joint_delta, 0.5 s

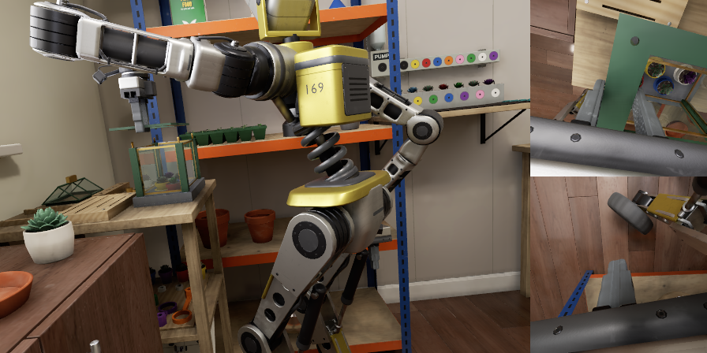R joints -58 10 4 100 -158 48 -150, -24 -270 528, -9 11 -99, 64 77 3, 0. L joints 120 61 -102 120 -70 96 -82, 357 241 1038, 0 2 -100, 64 -77 -1, 35. Torso joints 379. Base. Camera -469 763 1033, 63 -76 -17, -77 -62 -10

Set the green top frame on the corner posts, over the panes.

R501500500497501498499501 L475485489551482450557489 T501 B500500500
